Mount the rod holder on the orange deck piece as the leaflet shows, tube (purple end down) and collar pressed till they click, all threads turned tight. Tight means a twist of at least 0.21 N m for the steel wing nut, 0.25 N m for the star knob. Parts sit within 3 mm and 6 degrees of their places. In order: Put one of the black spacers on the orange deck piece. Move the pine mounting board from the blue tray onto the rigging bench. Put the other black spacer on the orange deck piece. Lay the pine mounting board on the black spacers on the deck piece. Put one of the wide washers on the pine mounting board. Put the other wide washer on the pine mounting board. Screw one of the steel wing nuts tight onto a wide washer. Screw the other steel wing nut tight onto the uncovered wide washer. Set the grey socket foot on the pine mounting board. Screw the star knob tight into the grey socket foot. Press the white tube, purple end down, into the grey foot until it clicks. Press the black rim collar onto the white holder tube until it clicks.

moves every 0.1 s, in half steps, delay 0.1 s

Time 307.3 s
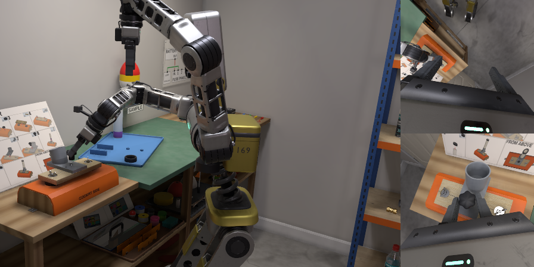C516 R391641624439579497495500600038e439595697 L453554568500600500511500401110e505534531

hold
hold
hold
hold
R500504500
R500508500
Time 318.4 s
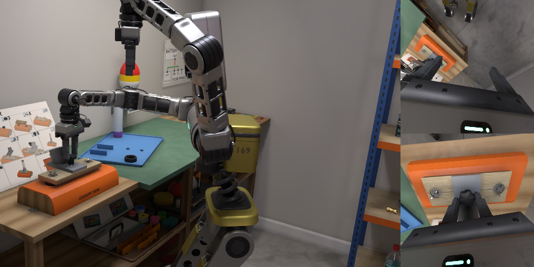C516 R392644625501600499458500409038e435599682 L453554568500600500511500401110e505534532

R500500500503612500500
R500500500502612499500e501492502
R500500500502612499500
R499500498502612499500
R499500498502614499500
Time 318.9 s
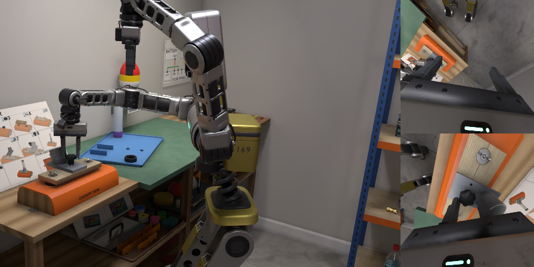C516 R392644625500600500400500494038e435598682 L453554568500600500511500401110e506533532

R499500498499614498500
R497500500499612498500
R496500498499612498500
R496500498500612500500
R494500500500614500500
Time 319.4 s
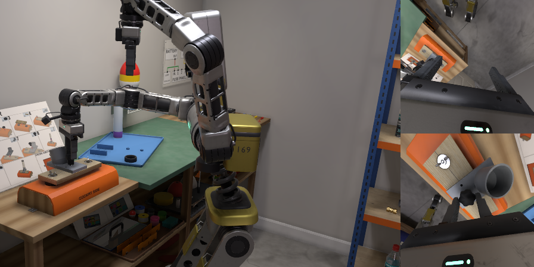C516 R392644625501600500447500585038e435598682 L454554568500600500511500401110e506533532

R496500501500614500500
R496500501500612500500
R496500501500612500500
R496500501501614502500
R496500501501614502500e501492502
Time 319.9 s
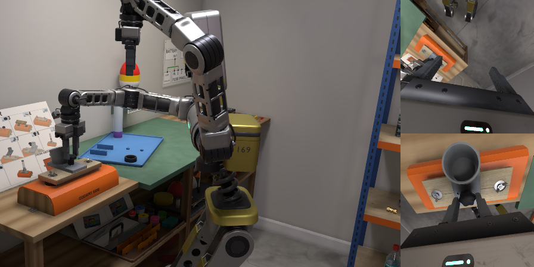C516 R392644624501600499558500582038e435598682 L453554568500600500511500401110e506533532

R497500503503610500500
R497498503502574499500
R497498503500530500500
hold
hold
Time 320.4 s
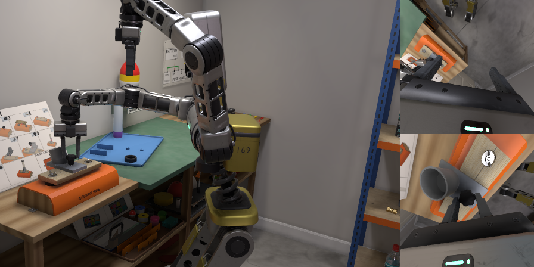C516 R392644624501600499596500529038e435597682 L453554568500600500511500401110e505534532

R500500500500500500500
hold
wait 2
R500500500500500500510
R500500500500500500506
hold
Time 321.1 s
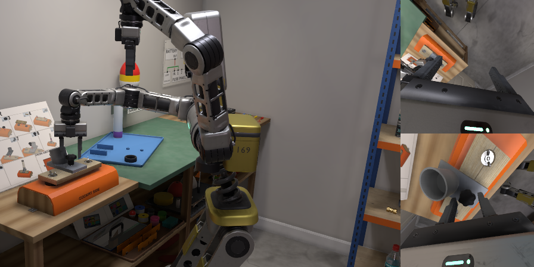C516 R392644624500600499596500528044e435597682 L453554568500600500511500401110e505534532

hold
hold
R498490501502468499500
R497474503500418500500
R498474501498392501500
R498488501500388500500
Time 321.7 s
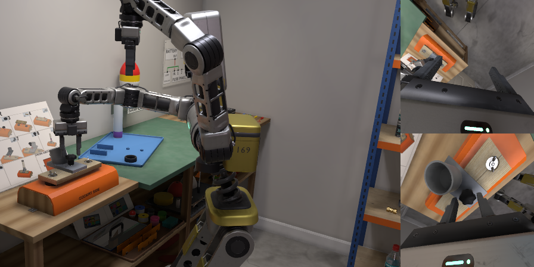C516 R392641625501600499577500564044e435595682 L453554568500600500511500401110e506534532

R500498500500388500500
R500502500498388501500
R500502500498388501500
R500500500498390501500
R500500500500390500500
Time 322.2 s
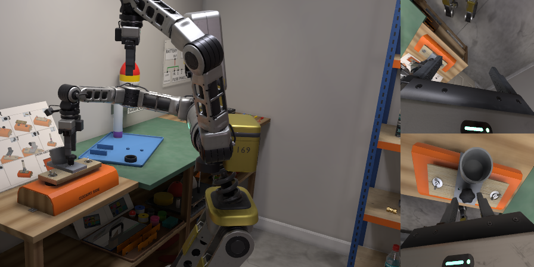C516 R392640625501600499481501598044e435596682 L453554568500600500511500401110e506534532

R498500501500388500500
R500500500498388501500
R500500500498388501500
R500500500498388501500
R500500500500390500500
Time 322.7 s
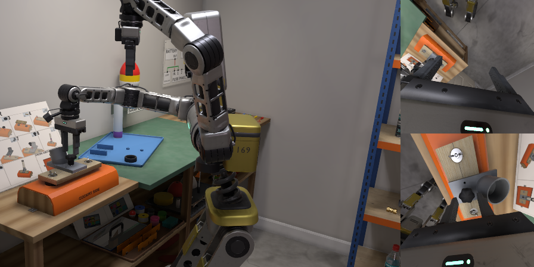C516 R392640625501600499405501531044e435596682 L453554568500600500511500401110e506534532

R500500500500390500500
R500500500500388500500
R500500500498388501500
R500500500498388501500
R500500500500390500500
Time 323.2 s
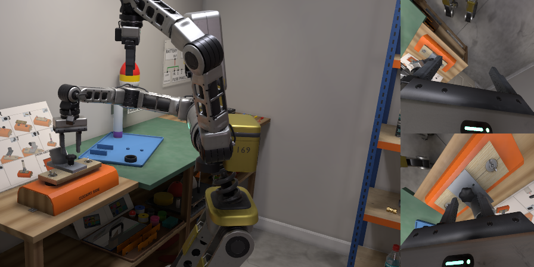C516 R392640625500600499427500432044e435597682 L453554568500600500511500401110e505534532

R500500500500390500500
R500510500500386500500
R500524500500384500500
R500524500500414500500
R500512500500462500500
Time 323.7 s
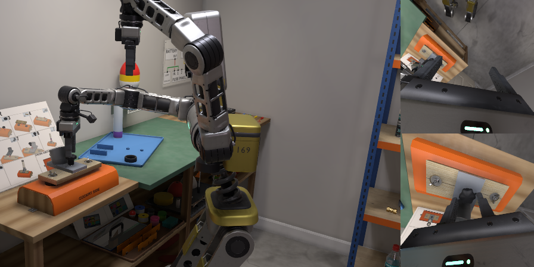C516 R392642625501600500515500401044e434598682 L453554568500600500511500401110e506534532

hold
hold
R500500500500502500460
R500500500500500500460
R498500501500500500490
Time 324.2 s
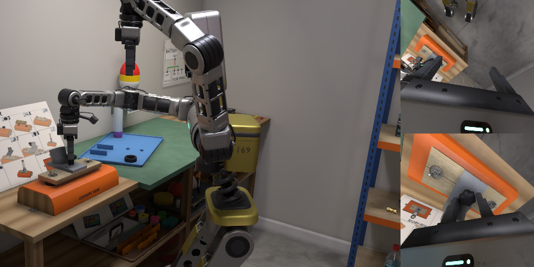C516 R392644624501600500531500405038e434599682 L453554568500600500511500401110e506534532

R498500501500500500490
R498500501500512500490
R500500503500554500500
R500500503500594500500
R498500501502610499500
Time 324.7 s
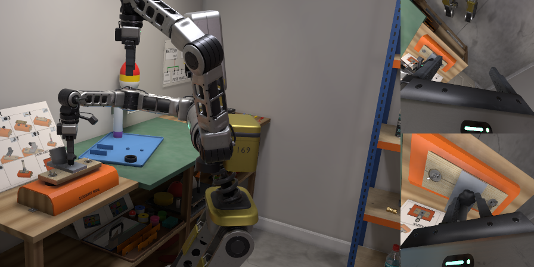C516 R392644624501600499504499400038e434599682 L453554568500600500511500401110e506534532

R500500500502612499500
R500500500500614500500
R500500500503614500500
R500500500502612499500
R500500500502612499500
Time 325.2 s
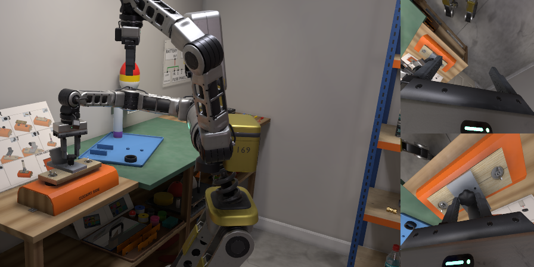C516 R392644625500600500414500449038e435599682 L453554568500600500511500401110e505534532

R500500500502612499500
R499500498502612499500
R499500498502614499500e500492497
R497500500499614498500
R497500500499612498500
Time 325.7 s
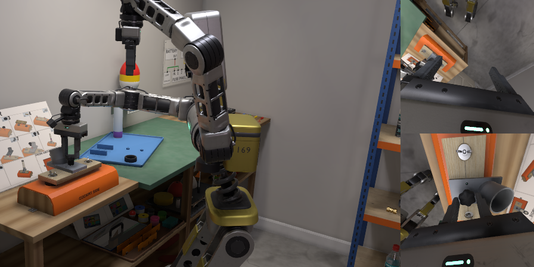C516 R392644625500600500414500551038e435598682 L454554568500600500511500401110e506533532

R497500500500612500500
R496500498500614500500
R496500501500614500500
R496500501500612500500
R496500501500612500500
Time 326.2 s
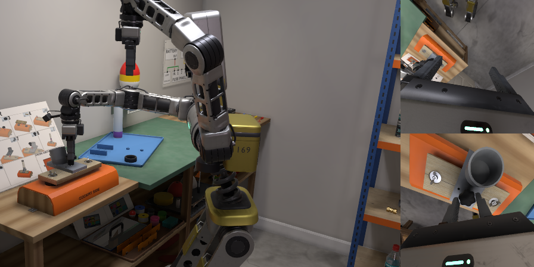C516 R392644624501600500504500600038e435598682 L454554568500600500511500401110e506533532

R496500501500614500500
R496500501501614502500
R497500503503614500500
R497500503502602499500
R497500503502560499500
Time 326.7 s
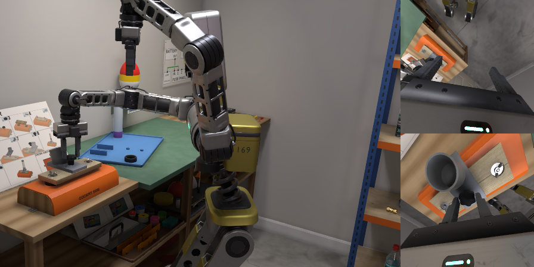C516 R392644624501600499589500545038e435598682 L453554568500600500511500401110e506533532

R497500503502520499500
hold
hold
R500500500500500500500
hold
hold
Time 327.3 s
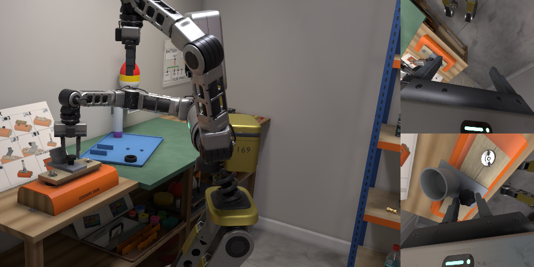C516 R392644624500600499596500528038e435598682 L453554568500600500511500401110e506533532

hold
hold
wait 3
R500500500500500500510
R500500500500500500505
hold
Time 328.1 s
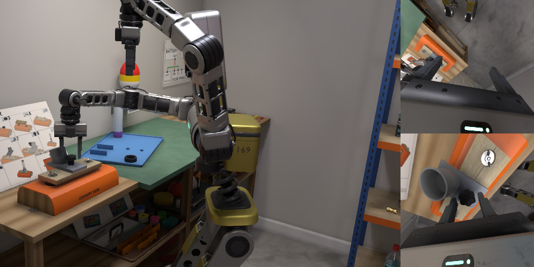C516 R392644624500600499596500529048e435599682 L453554568500600500511500401110e506533532

hold
R500500500500498500500
R498488501502464499500
R497474503501416502500
R498476501498390501500
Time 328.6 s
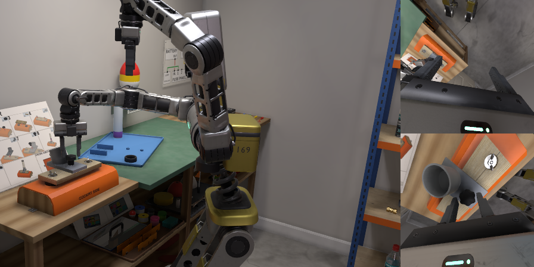C516 R392642625501600500588499547043e435598682 L453554568500600500511500401110e506533532

R500490500500388500500
R500500500500388500500
R500500500500388500500
R500500500498390501500
R500500500498390501500
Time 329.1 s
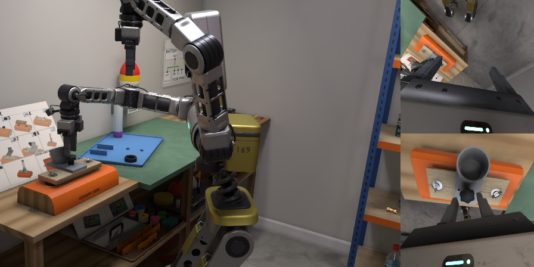C516 R392640624501600499490501600043e435597681 L453554568500600500511500401110e506533532

R498502501500388500500
R500500500500388500500
R500500500498390501500
R500500500498390501500
R500500500500388500500
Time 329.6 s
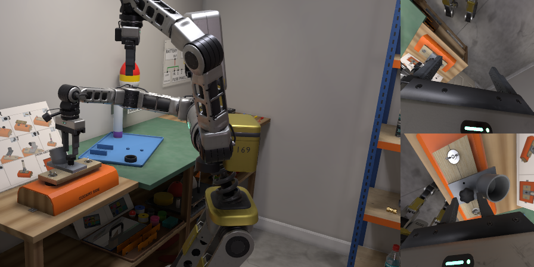C516 R392640625500600500413501550043e435597681 L453554568500600500511500401110e506533532

R500500500500388500500
R500500500500388500500
R500500500498390501500
R500500500497390500500
R500500500500388500500
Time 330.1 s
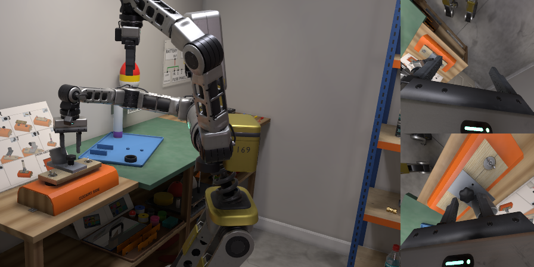C516 R392640625501600499421500439043e435597682 L453554568500600500511500401110e506533532

R500500500500388500500
R500500500500388500500
R500510500500388500500
R500526500500386500500
R500524500500418500500
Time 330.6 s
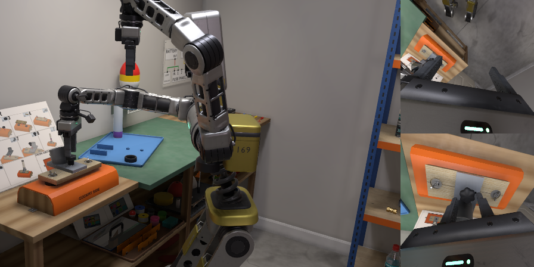C516 R392642625501600500505500400043e434598681 L453554568500600500511500401110e506533532

R500510500500466500500
hold
hold
R500500500500502500460
R500500500500500500460
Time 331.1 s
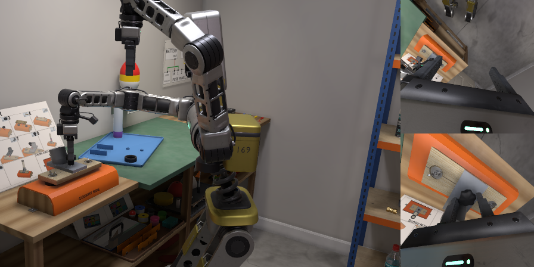C516 R392644625501600500531500405043e434599682 L453554568500600500511500401110e506533532

R500500500500500500460
R498500501500500500490
R498500501500514500490
R500500503500558500490
R500500503500596500500
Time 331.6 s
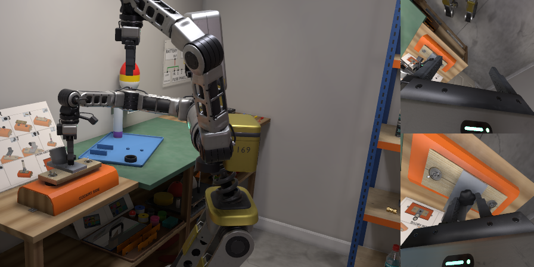C516 R392644624501600500521500402038e434599681 L453554568500600500511500401110e506533532

R500500500500610500500
R500500500500614500500
R500500500502612499500
R500500500502612499500
R500500500502612499500
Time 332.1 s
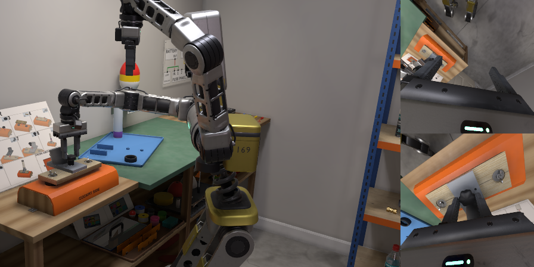C516 R392644625501600499426500433038e434600682 L453554568500600500511500401110e506533532

R500500500502612499500
R499500498502614499500
R499500498502614499500
R499500498502612499500
R497500500499612498500
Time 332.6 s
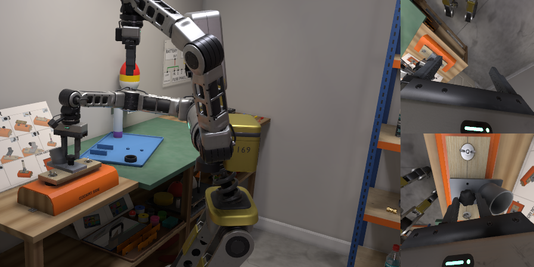C516 R392644625500600500410500544038e434600682 L454554568500600500511500401110e506533532

R497500500499612498500
R496500498500614500500
R496500498500614500500
R496500501500612500500
R496500501500612500500
